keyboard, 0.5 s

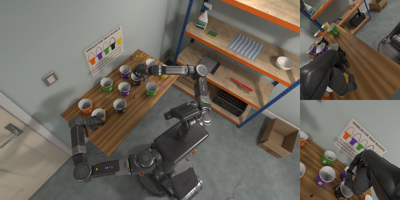R -36 1005 824, -26 95 17, -80 -31 51, 0, tips 18 36 106, 19 54 108, 6 45 63, -11 43 56, -22 42 51. L -290 1181 469, 3 100 -3, -78 0 -63, 11, tips 18 -28 106, 17 -66 108, 6 -44 74, -10 -41 66, -21 -40 59. Base. Camera 2143, 6 85 52, 100 -7 0

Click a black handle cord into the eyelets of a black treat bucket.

R> a2 s42 L> x1
